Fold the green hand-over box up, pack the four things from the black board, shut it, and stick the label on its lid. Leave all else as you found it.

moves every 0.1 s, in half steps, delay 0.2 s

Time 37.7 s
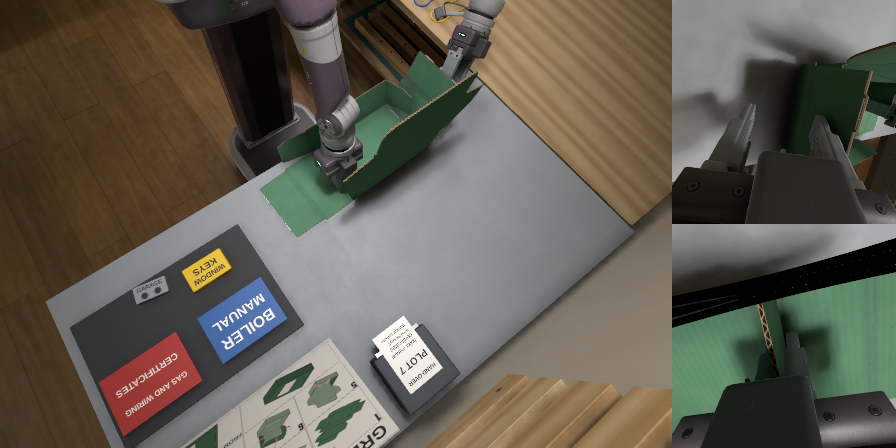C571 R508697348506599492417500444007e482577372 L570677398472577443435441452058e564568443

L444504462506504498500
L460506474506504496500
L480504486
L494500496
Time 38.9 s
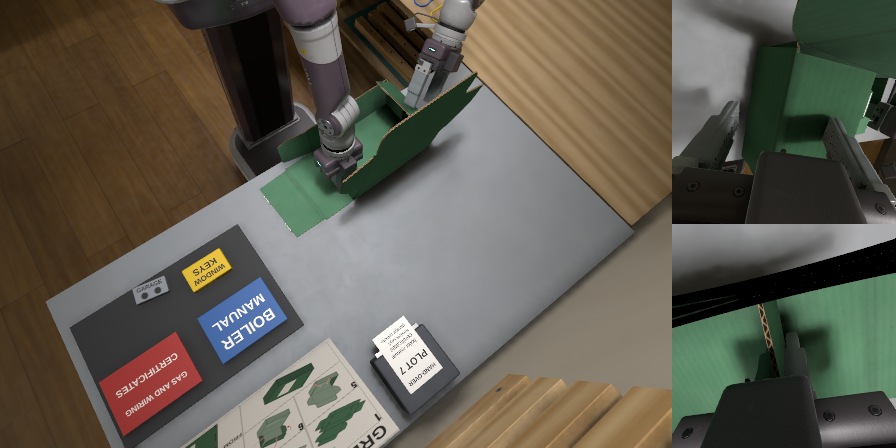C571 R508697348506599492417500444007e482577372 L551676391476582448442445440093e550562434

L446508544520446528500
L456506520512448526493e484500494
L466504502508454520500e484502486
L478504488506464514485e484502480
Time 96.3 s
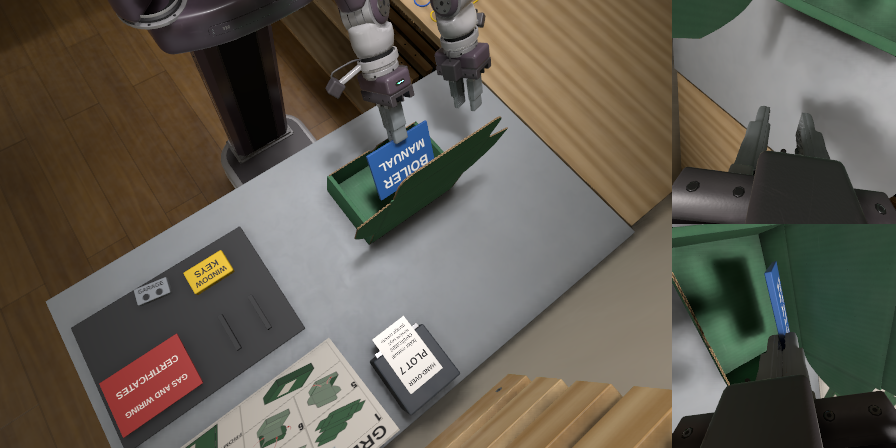C571 R535653350535579449545438435005e471555390 L578666380539585464439553559030e537553418

R508530486
R518564470
R520584468
R516584474
R508570484
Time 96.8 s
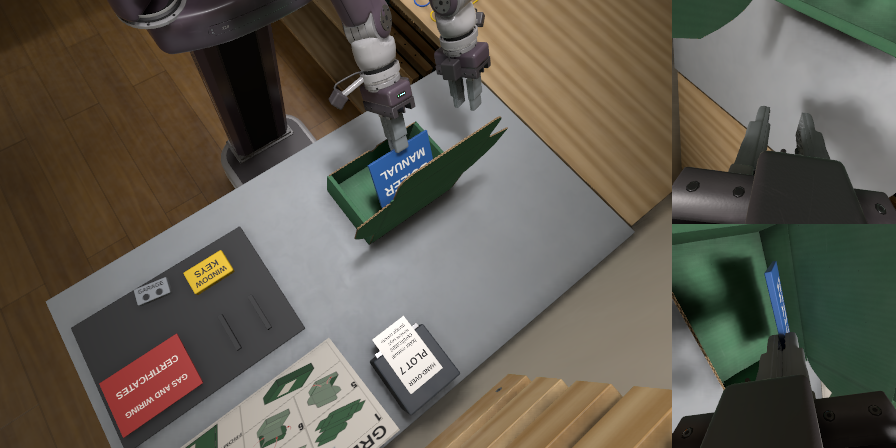C571 R538663346534579449545439435005e476566386 L578666380539585464439553559030e537553418

R502548492500500498514
R502526494500500498509
R504514492504500500505
R504518492510498506500
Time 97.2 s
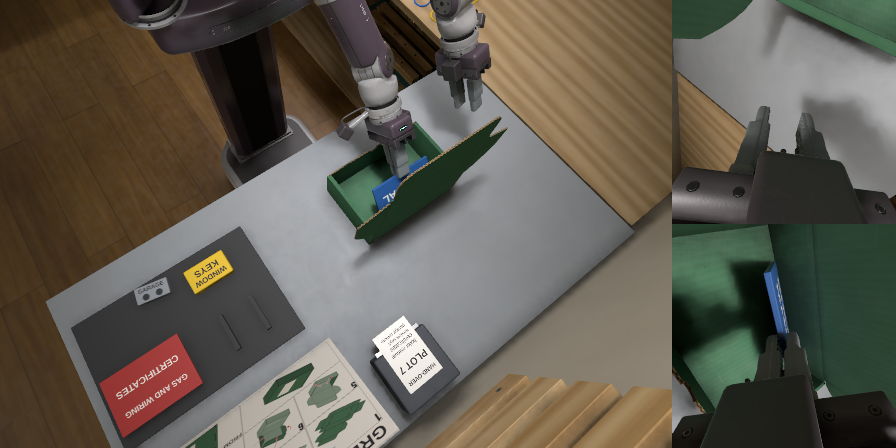C571 R540676343535579449545439435019e479576384 L578666380539585464439553559030e537553418

R500530494516498512513
R496536500522500516500
R492536506526502518514
R492538508526500518500
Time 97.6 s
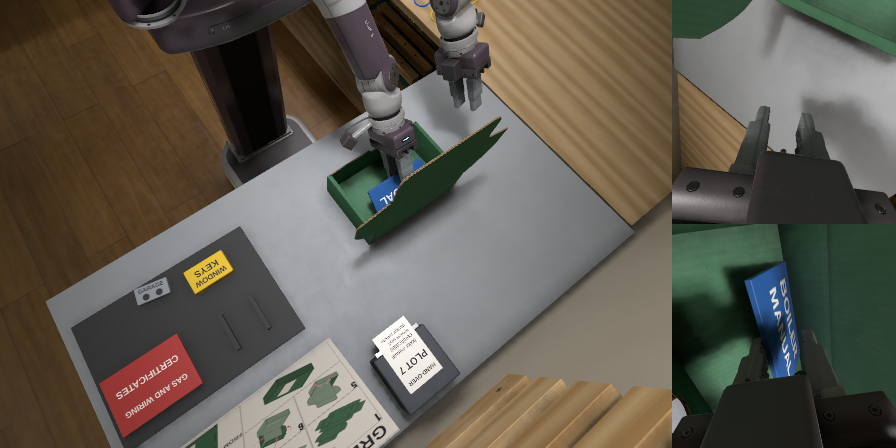C571 R541682341530585457549448430038e485577379 L578666380539585464439553559030e537553418

R494538506526500516508
R496532502522500512500
R498526502518500508500
R498514506510498504500
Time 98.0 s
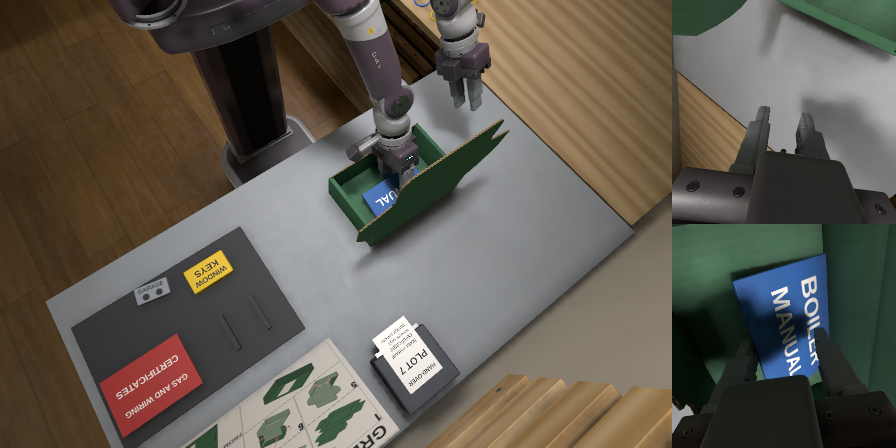C571 R540690342518594472554467423060e491580374 L578666380539585464439553559030e537553418

R494504512
R488498518
R484498522
R488498516
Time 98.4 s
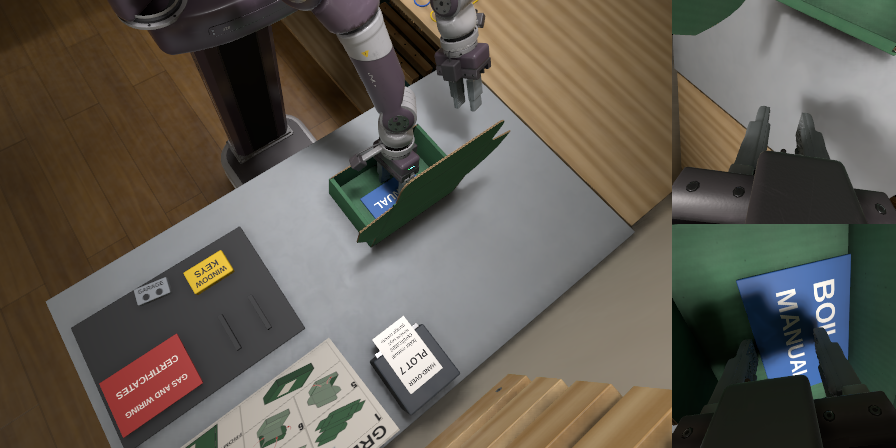C571 R539694344514597480556475421060e492583372 L578666379539585464439553559030e537553418

R494498504
R496500500
hold
R498490500
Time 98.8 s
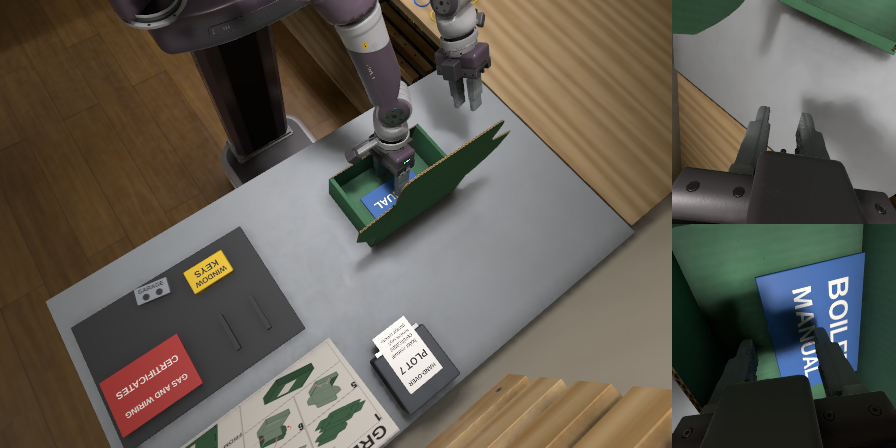C571 R538694346514597480556475421060e491582373 L578666380539585464439553559030e537553418

R496450502
R494408502500500500497
R486392496
R470402486502502502479
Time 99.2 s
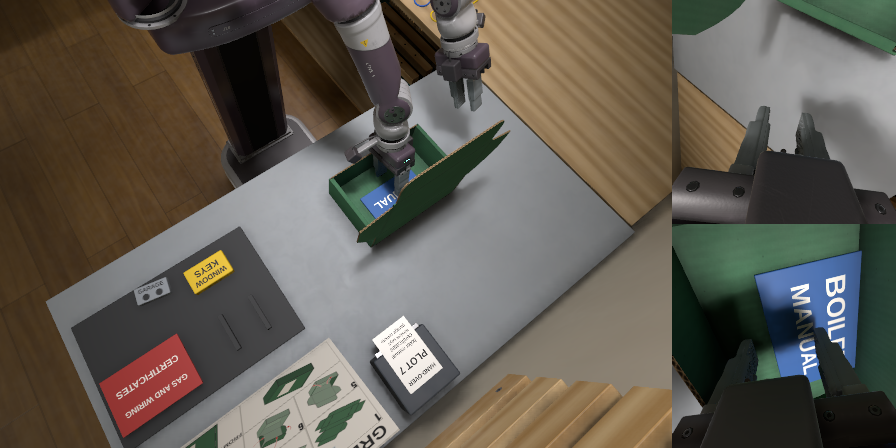C571 R538687346515597480556475421060e489573374 L578666379539585464439553559030e537553418

R442426462
R416450441500500502484
R402462429
R396464427
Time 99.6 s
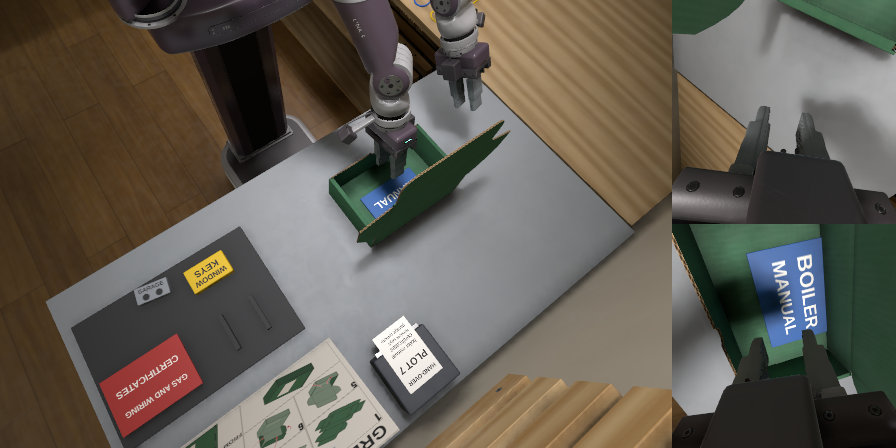C571 R529669341514597480555475420024e480558370 L578666380538585463439553559030e537553418

R394464429500500500500
R394466431
R394476437
R398486449496500500500
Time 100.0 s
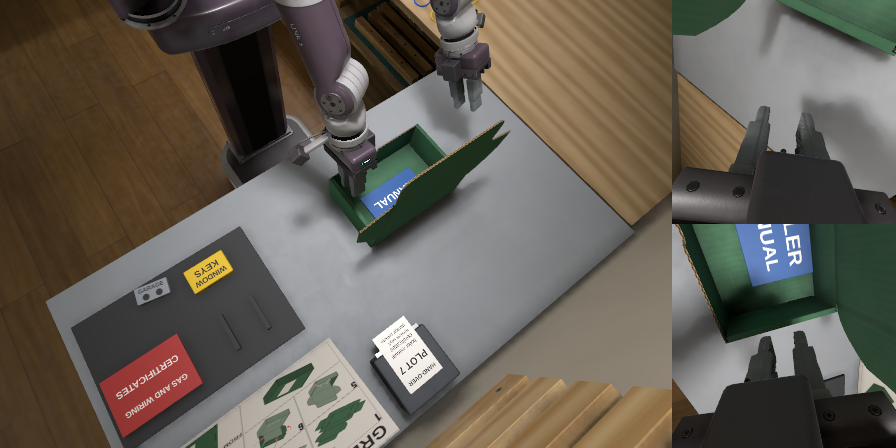C571 R508662325515597480555475421022e466548361 L578666379539585464439553559030e537553418

R422494468492502496500
R448500482488502494500
R464502490486500492500
R468502494486500492500
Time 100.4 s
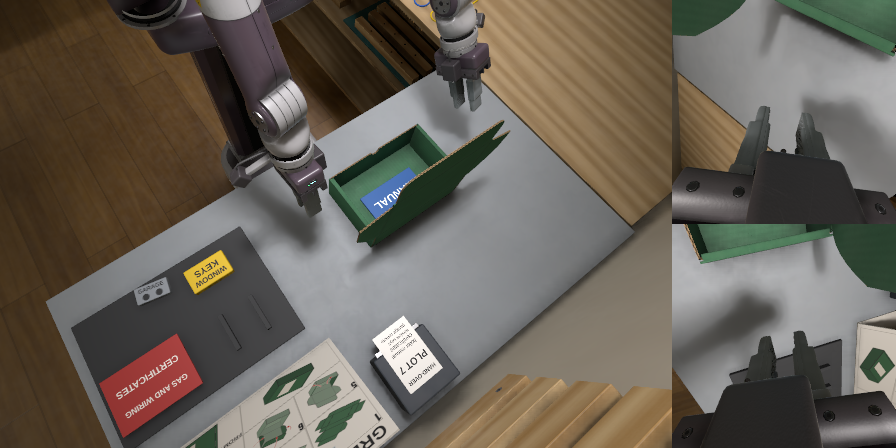C571 R489659315517596476554471421022e456545357 L578666379539585464439553559030e537553418

R468502494486500492500
R466504496486502492500
R460508496486502490500
R444516488482500488500
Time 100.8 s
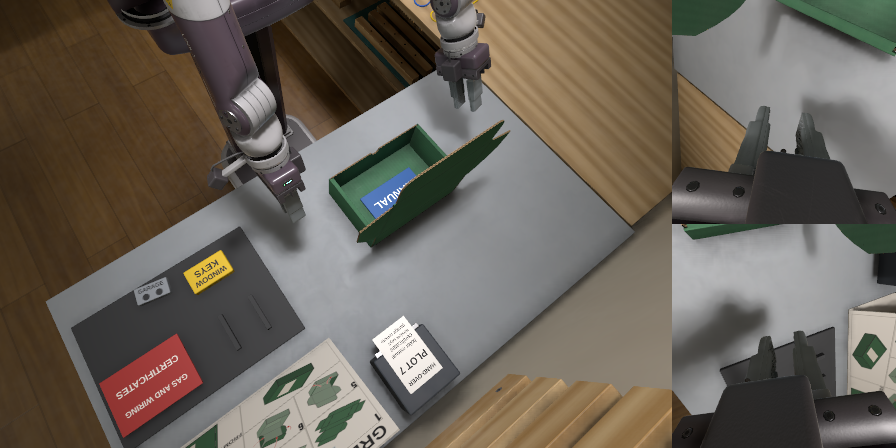C571 R483660313524591466552459425022e447549364 L578666379539585464439553559030e537553418

R428520480476500484500
R416520467480502486500e442540510 Le502500500
R406520451e454522464 Le498500498
R402522437500500502500
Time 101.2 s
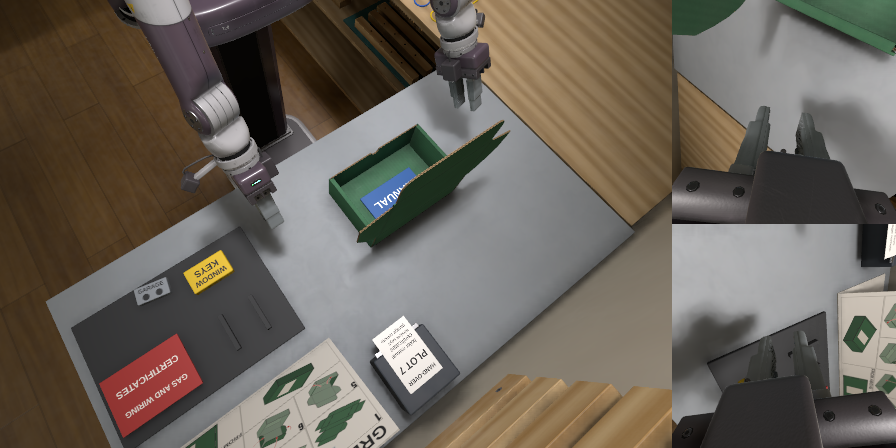C571 R471663309533582454546443432022e435557368 L578666379539585464439553559030e537553418

R404520423502500504500
R403520417504502504500
R403518417504502504500
R403518419498502500500
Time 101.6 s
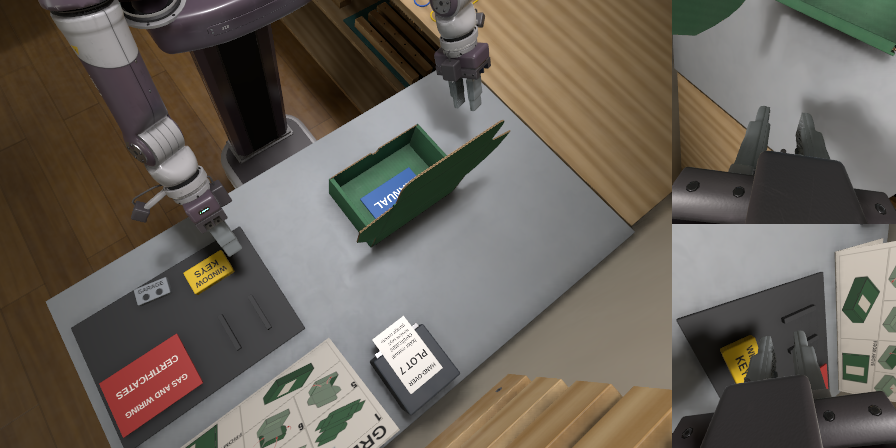C571 R451668294533582453546442433022e425560351 L578666379539585464439553559030e537553418

R405518417486502492500
R405518415478502486500
R405520417474502484500
R403522419472502484500
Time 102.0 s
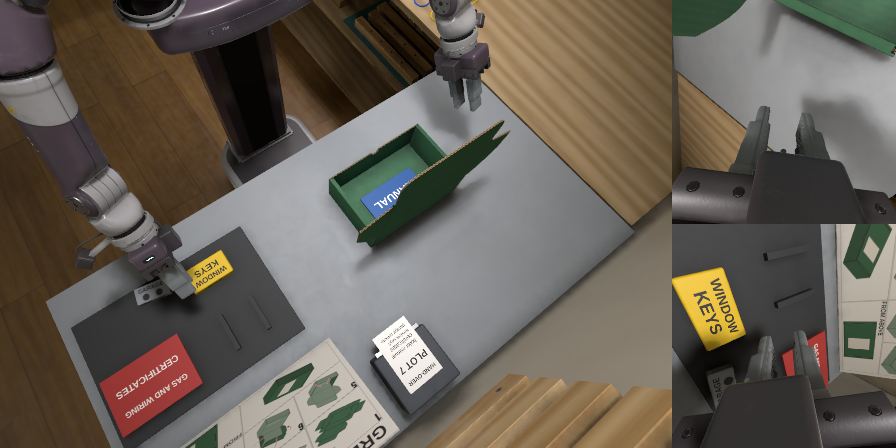C571 R431672276536578449544438435022e411569340 L578666379539585464439553559030e537553418

R403522419470502482500
R420518435476502486500
R458510470486502492500
hold
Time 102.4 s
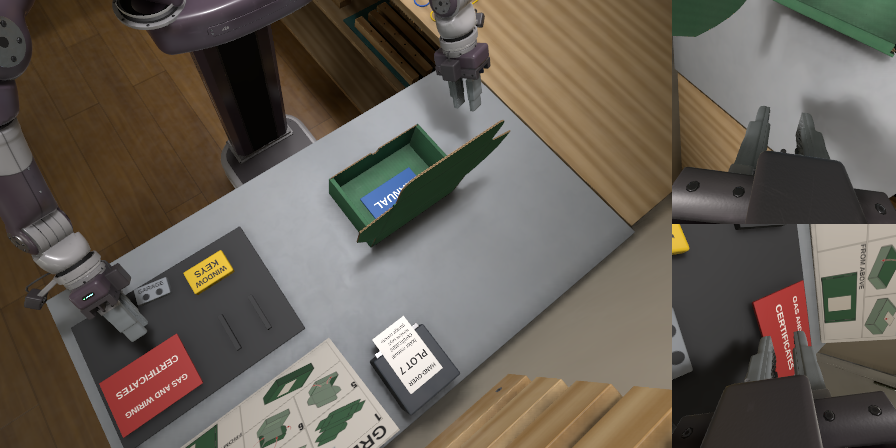C571 R410676258545562436535421449022e395587335 L578666379539585464439553559030e537553418

hold
hold
hold
hold
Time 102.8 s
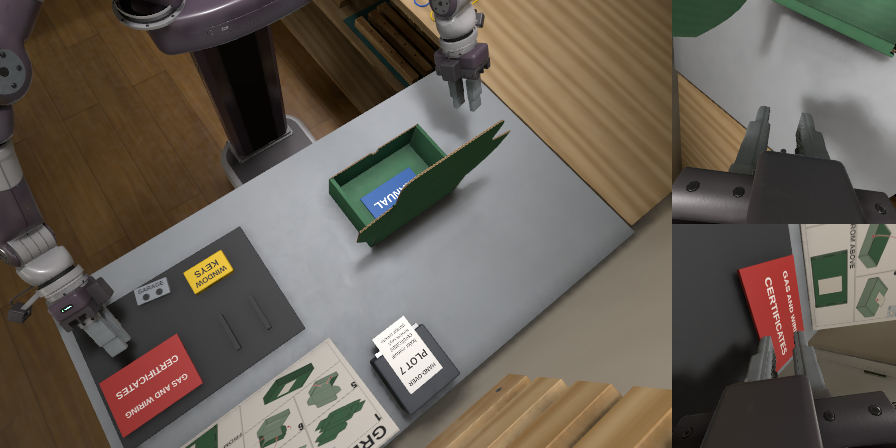C571 R407677255546558433533419452022e394589335 L578666379539585464439553559030e537553418

R502498502
hold
hold
hold
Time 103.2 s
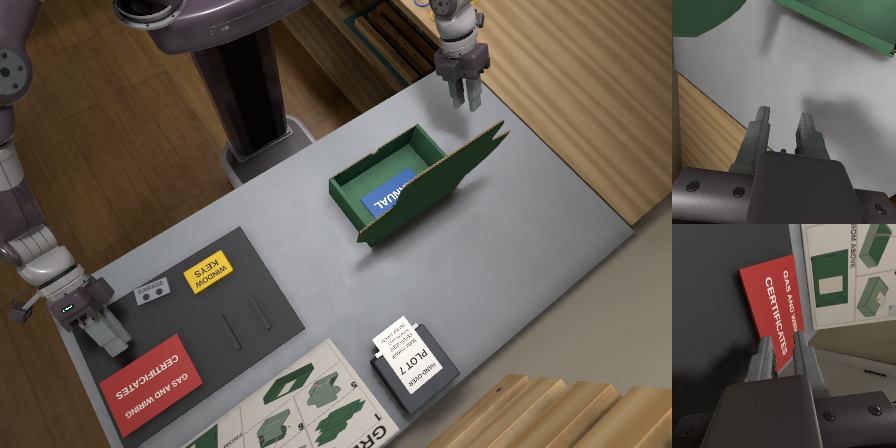C571 R407677255546558433533419452022e395589335 L578666379539585464439553559030e537553418

R500498502
R500502500
R504524492
R508550482
